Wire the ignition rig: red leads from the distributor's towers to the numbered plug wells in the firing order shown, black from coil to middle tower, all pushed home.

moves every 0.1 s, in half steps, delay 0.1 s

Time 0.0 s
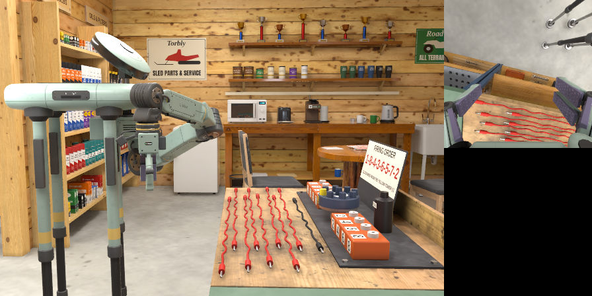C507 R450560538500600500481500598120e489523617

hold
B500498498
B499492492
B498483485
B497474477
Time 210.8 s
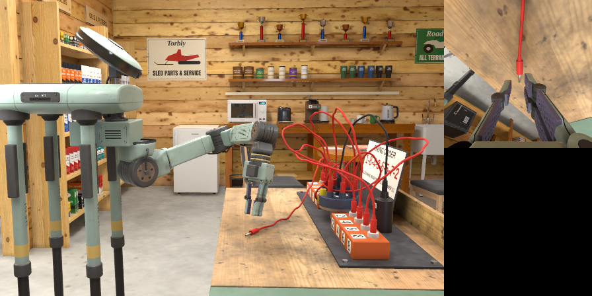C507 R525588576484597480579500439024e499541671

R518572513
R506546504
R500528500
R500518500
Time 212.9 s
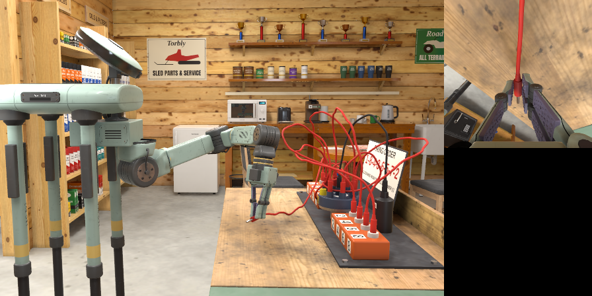C507 R528591579487598483577499436015e498541671

R537390539535548461500
R552404555531544457500e472438495
R562424564529542453500
R566446562525542449500
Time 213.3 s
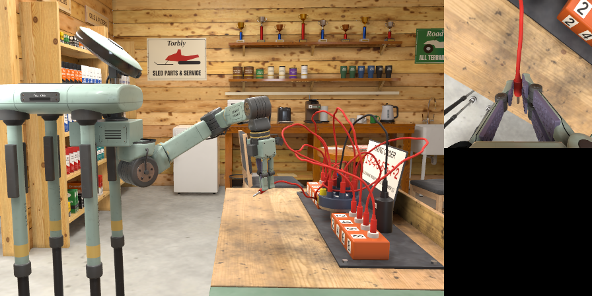C507 R537567589516598508548499412015e494525666

R564462552522540445500e473514545
R561476544520534441500e476532553
R563486538516528438500e472532555
R567490534516518434500e481544549
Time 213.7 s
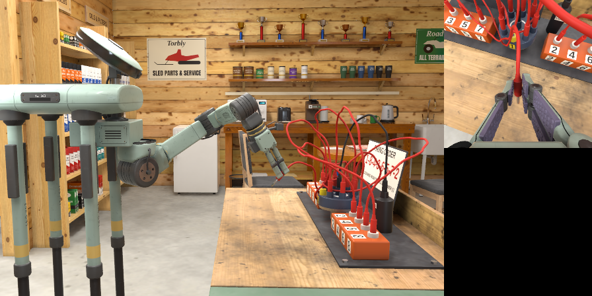C507 R550560599555583513523500403015e488525674

R573496530514508430500e491546536
R579506528514494432500e504530512
R581510526514484436500
R589510525510482448500
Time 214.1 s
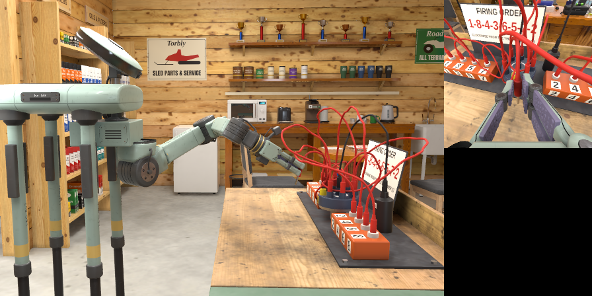C507 R565559606586547519521501402015e486532681

R593510527507484462500
R581508528503490480500
R561508520
R532504511
